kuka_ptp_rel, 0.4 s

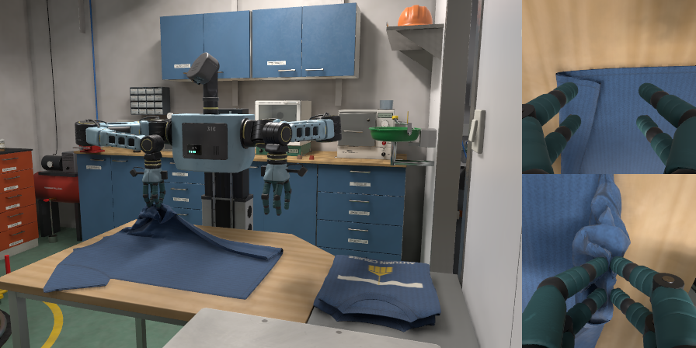R joints 92 50 -99 141 -95 84 83, 294 -124 129, 0 0 -100, -99 -14 0, 0, tips 18 -8 132, 19 9 132, -19 8 132, -19 -9 132. L joints 115 76 -113 101 -84 89 22, 450 396 188, 0 0 -100, 100 -5 0, 57, tips 19 36 131, 19 -37 131, -19 -37 131, -19 37 131. Torso joints 712. Base. Camera 1672 752 493, -94 -31 -16, -32 95 0

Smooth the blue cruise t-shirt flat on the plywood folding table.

L: PTP_REL {A1 -3.92, A2 0.42, A3 -1.42, A4 4.21, A5 -2.71, A6 -5.16, A7 0.72}
L: GRIP(32.0)
L: SET_thumb({thumb_x 0.0, thumb_y -8.0, thumb_z 0.0})
L: SET_index({index_x 0.0, index_y 8.6, index_z 0.1})
L: SET_middle({middle_x 0.0, middle_y 8.6, middle_z 0.1})
L: SET_ring({ring_x 0.0, ring_y -8.6, ring_z 0.1})
